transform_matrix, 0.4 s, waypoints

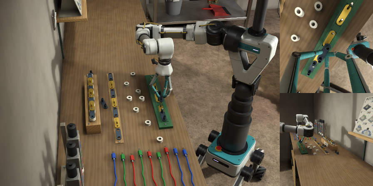R 423 -285 71, 0 0 -100, -72 70 0, 9, tips 0 -21 199, 4 4 199, -4 4 199. Base. Camera 1627 476 1185, -63 -48 -61, -60 80 0
matrix: -0.698 -0.716 0.003 0.423 -0.716 0.698 0.002 -0.285 -0.003 -0.001 -1.000 0.071; gripper: 0.009; thumb: 0.000 -0.021 0.199; index: 0.004 0.004 0.199; middle: -0.004 0.004 0.199
base: 0.000 0.000 0.000

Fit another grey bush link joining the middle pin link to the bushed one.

matrix: -0.668 -0.744 0.001 0.427 -0.744 0.668 0.003 -0.287 -0.003 0.001 -1.000 0.069; gripper: 0.010; thumb: 0.000 -0.007 0.195; index: -0.013 -0.008 0.190; middle: 0.011 -0.006 0.192
